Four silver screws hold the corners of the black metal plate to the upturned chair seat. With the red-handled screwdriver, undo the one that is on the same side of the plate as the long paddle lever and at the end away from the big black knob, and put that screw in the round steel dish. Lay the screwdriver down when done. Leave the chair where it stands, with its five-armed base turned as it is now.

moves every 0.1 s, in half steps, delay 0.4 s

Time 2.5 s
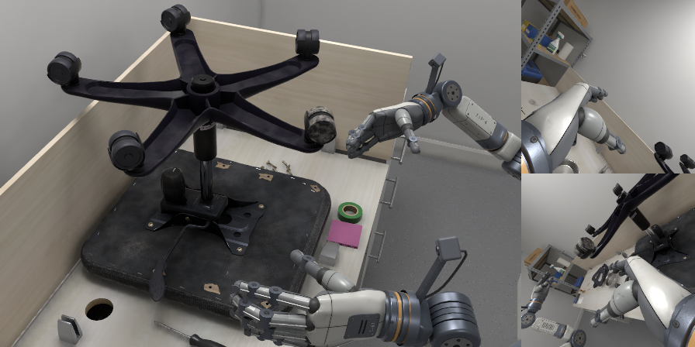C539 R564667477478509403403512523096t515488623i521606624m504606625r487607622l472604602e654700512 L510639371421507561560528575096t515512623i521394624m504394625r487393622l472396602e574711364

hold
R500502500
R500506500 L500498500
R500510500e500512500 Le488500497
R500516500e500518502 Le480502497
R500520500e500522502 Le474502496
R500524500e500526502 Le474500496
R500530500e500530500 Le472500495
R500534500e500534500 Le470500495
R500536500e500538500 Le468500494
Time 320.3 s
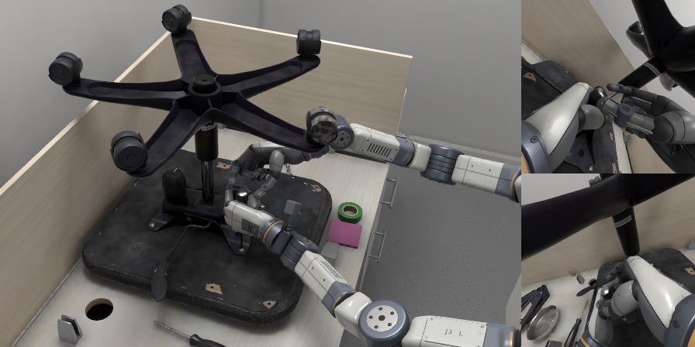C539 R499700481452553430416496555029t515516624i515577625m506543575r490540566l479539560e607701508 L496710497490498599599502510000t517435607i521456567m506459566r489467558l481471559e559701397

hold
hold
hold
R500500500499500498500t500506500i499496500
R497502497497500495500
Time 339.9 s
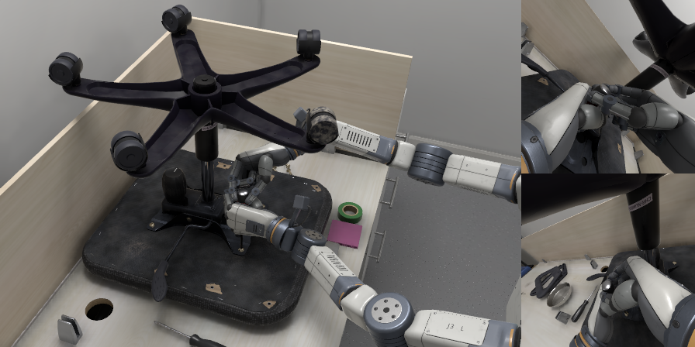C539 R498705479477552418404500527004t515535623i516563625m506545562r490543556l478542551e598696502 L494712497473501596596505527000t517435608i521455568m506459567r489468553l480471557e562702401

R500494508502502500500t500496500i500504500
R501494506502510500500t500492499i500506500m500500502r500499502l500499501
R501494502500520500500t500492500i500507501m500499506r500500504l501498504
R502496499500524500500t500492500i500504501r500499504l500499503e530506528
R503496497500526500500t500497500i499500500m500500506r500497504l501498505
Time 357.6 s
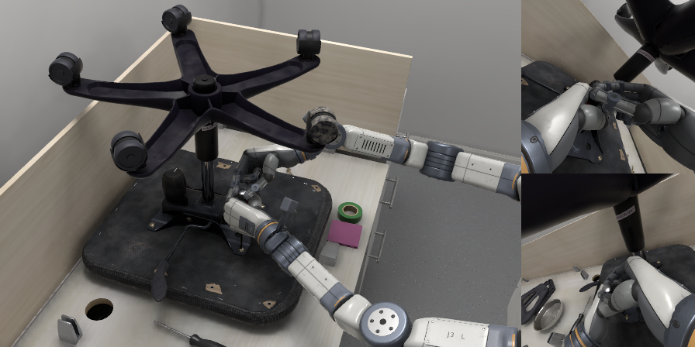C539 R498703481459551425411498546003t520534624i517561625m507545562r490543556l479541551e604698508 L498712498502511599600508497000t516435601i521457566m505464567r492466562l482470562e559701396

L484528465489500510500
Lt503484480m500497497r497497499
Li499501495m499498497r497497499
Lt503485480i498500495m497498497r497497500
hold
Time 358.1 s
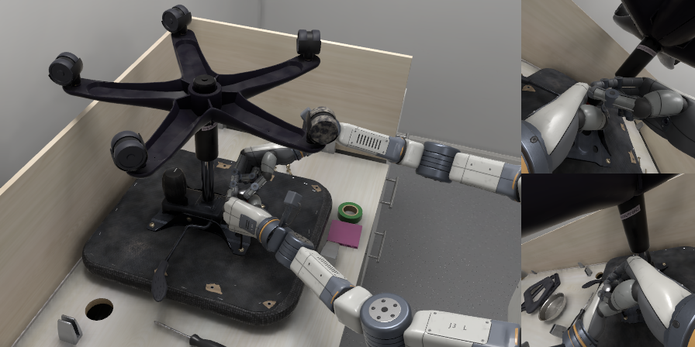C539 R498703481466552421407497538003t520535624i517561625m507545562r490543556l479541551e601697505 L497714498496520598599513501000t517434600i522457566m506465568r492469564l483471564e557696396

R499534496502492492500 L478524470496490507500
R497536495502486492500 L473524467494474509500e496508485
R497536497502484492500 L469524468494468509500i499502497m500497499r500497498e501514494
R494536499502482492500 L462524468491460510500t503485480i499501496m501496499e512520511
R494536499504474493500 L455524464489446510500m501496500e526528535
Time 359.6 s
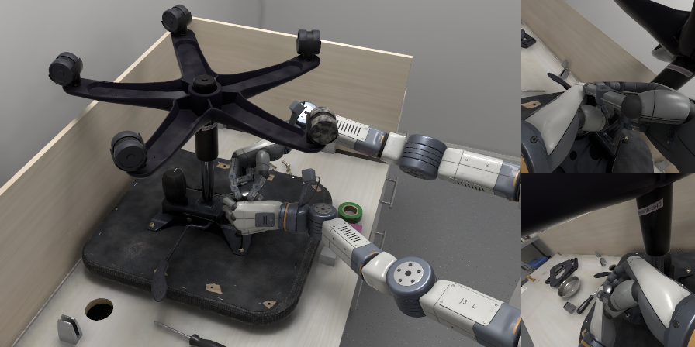C539 R499703479489551415401498511003t520533624i518558624m507545562r490543556l479541551e589686495 L488714493438520576579511561000t518435598i521457566m506465569r492469565l483471565e573697417

hold
L481528477i500502497m500497498r499498497
Li500502496
Li500501496r498498497
R497534505 Lt503485479
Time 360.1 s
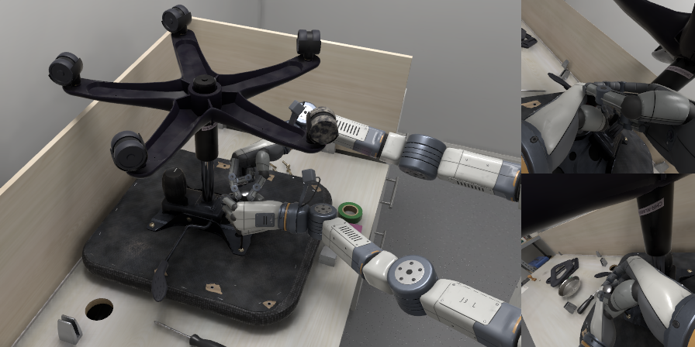C539 R499703479490551415401497510003t521533624i518558624m507545562r490543556l479541551e589686494 L488714493438517577578510561000t518435598i521457566m505465568r491469565l482471565e573697417

Lr497498498
Li499500495m499497499
Lt494498499i499503501m500500507r498501506l501500504
Lt484521514m500498508r499499508l501500505
Lt485521514i500502502m500498509r499499508l501499506
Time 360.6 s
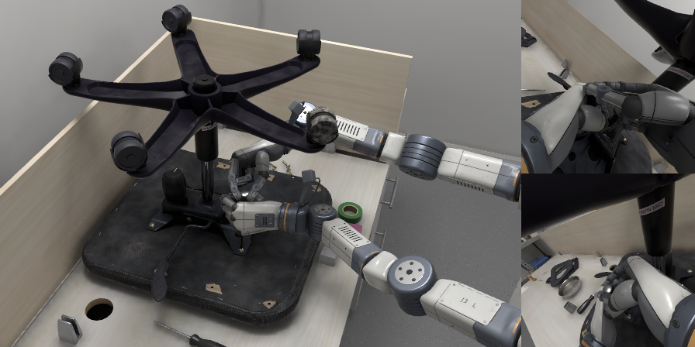C539 R499703479490551415401498510003t520533624i518558624m507545562r490543556l479541551e589686495 L488714493438518577579511561000t518435598i521457566m506466568r491469564l482471565e573697418

L484526482491498502500t485521511i500502503m501498509r500498508l502498505
L485520484t489525508i501501504m501499507r500499506l502498500
Lt499531509i500502503m500502503r501501504l501498498
Lt502532507i500502502m500502500r500502499
Lt503528504i499503502r500502496l500500496
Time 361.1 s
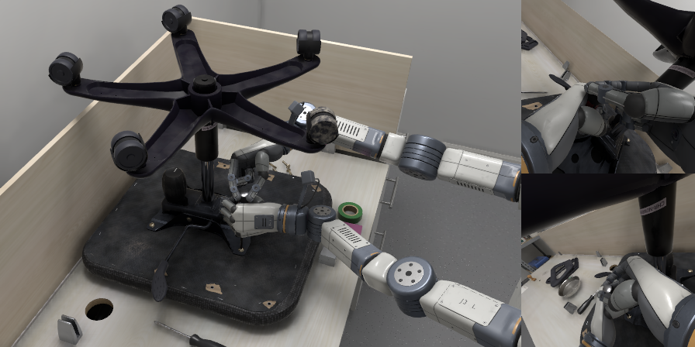C539 R498703478490551415401498511003t521533624i518558625m507545562r490543556l479541551e589686495 L488715492437520575578513561000t505452611i521460569m505465576r491470573l482472573e573697418

Lt496522500i499502502l500502494
Lt494508499i499502503l501502492
Lt497499499i500502503l502502492
Lt500495499i500502503
Lt502496500i500501502l502501492
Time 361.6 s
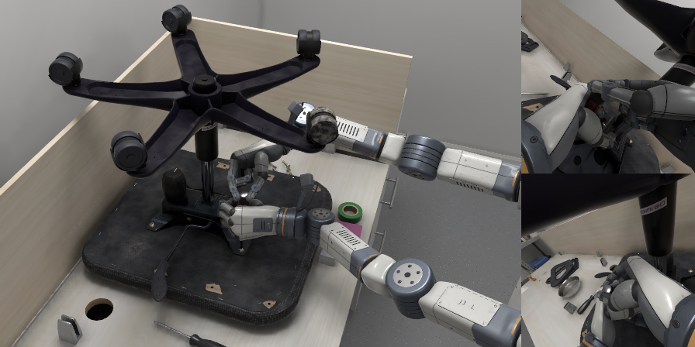C539 R498703478490551415401498511003t521533624i518557624m507545562r490543556l479541551e589686495 L487716491437520575577514562014t502494622i521463573m506467579r491470575l481471575e573698417

L493508494498502500500t502498500
L496506501507510498500t503499500l503501493
L500504508515520497500t502500500
R500530510 L505502512521526497500t501499500l503500494
R500526508 L509502515523530497500t500499501l503499496
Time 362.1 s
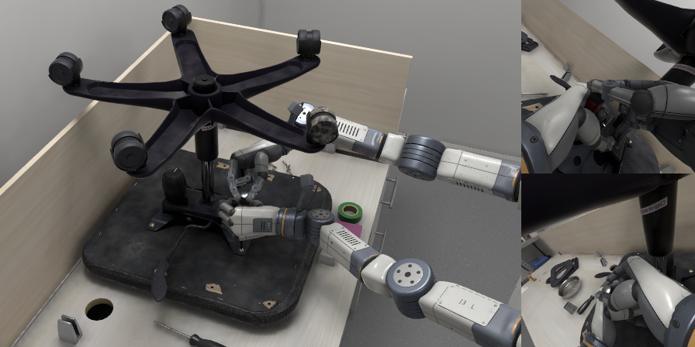C539 R498703478490551415401498511004t522532624i518556624m507545562r490543556l479541551e589686495 L487716491437519575578514561014t499495621i520466578m506467579r492471574l482472573e573698417

R501522504 L509504515521532499500l501497499
R501518502 L509506513517532498500t499502500l500497500
R501516502 L506508508511528498500t499502500r500500501
L503506503
hold
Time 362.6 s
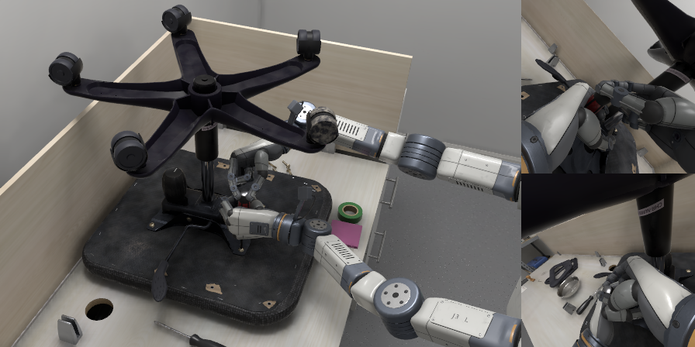C539 R498703479489552415401498511003t521532624i517556624m507545562r490543556l479541551e589686495 L490715494453506588588503547013t501494621i520466578m506467579r492470572l482472568e567701409

Lt500499500
R498502501500500500500 Lt500499500
hold
Lt500501500
Rt501527488 Lt500503500i500501500r499499500l500499500
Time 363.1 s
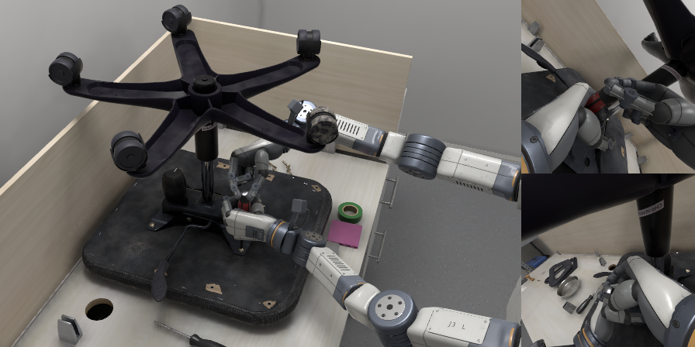C539 R498702479490552415401499511003t520532624i517556624m507545562r490543556l479541551e589686495 L492716496467500594594500533015t500496621i520466578m506467579r492470573l481470568e564703404

Lt502503501m500499499l500498500
Rt502524490i504477489l500501500 Lt503502501i499502500l500498500
R500504500t500511496i501489496l500501500 Lt503500502l500499500
R500500500t500499500i500501500l500499500
R500498500502500500500t498487502i499514503m500500502r500499502l500499501 Ll501499500
R502496500505498503500t497481502i498522503m500499507r500498506l501498505
R500498500513494507500t497485501i498519502m500499505r500499504l501498504
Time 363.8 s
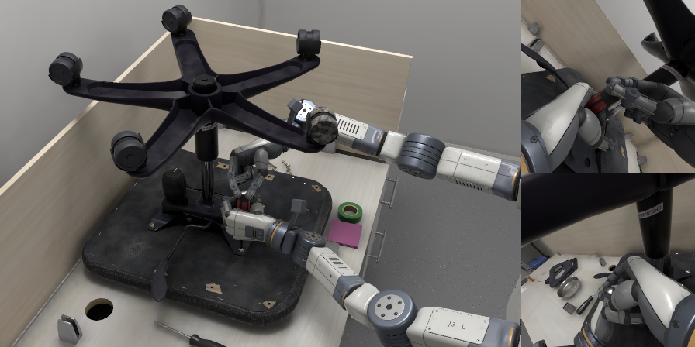C539 R498702480489552415401498511001t519534624i517556624m507545562r490543556l478542551e589685495 L492716496467501594594500533017t502499622i520467578m506466578r491469573l481469568e564703404

R500498498522490512500m500498505r500499503l501499506 Lt501500500
R501496496528488513500m499500506r500499505l500499504
R500496498529488515500t499499500
R499498496529486515500r500500504l500500502
R501498496529486515500m500500502
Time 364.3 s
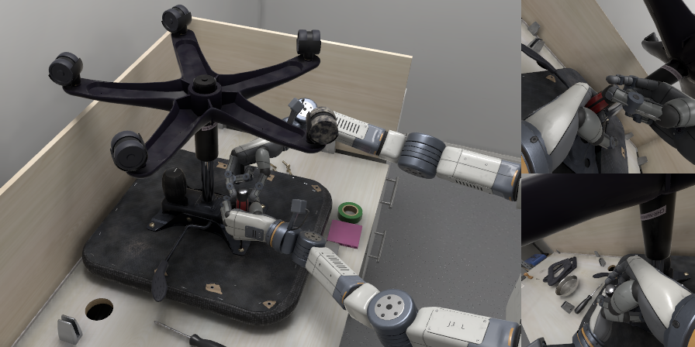C539 R498702480490557419400494508021t516521624i515572625m507544568r490541560l479539555e589684495 L492716496467501594594500533016t504498623i519468578m506466578r491469573l481468568e564703404

R501498496529486515500m500500501
R500500498531488516500
R501500496529488515500
R503502497529486515500
R502504499529486515500
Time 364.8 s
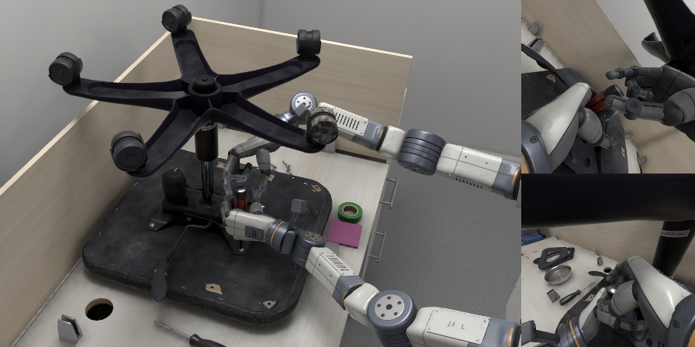C539 R498701479490576436402481492024t515519624i515574626m506543574r491540565l479539559e589683495 L492716496467501594594500533016t505498623i519468578m506466578r491469573l481468568e564703404

R501504496531488516500
R501502496529488515500
R503502497529486515500
R503504497527488515500
R501506496525488514500
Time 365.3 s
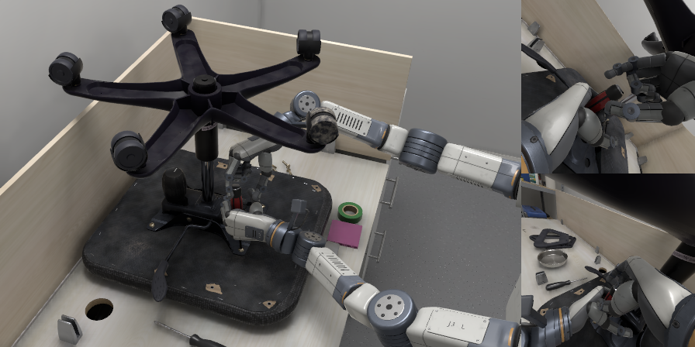C539 R498702479485590459408472473024t515519624i515574626m506543574r491540565l479539559e590684497 L492716496467501594594500533016t505498623i519468578m506466578r491469573l481468568e564703404

R500504498520490511500
R500502498515494508500
hold
hold
R500502500500500500500 Li500499497m500499496r500499496l500499496
